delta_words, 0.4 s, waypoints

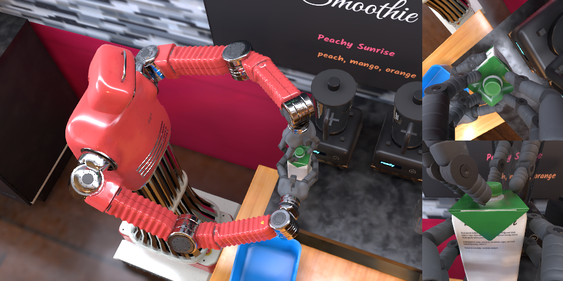R 42 1585 815, 28 10 95, 96 0 -28, 60, tips 19 -40 146, 18 36 146, -18 36 146, -18 -40 146. L 39 1517 811, 0 100 0, 89 0 46, 32, tips 18 24 147, 18 -24 147, -18 -24 147, -18 24 147. Camera 1757, -13 86 49, 99 15 0

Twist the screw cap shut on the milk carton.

R left 1 up 2 close 14t501526495i498462487m498462487r498540488 L right 10 down 2 near 12 ccw 13t500500500i500500500m500500500r500500500
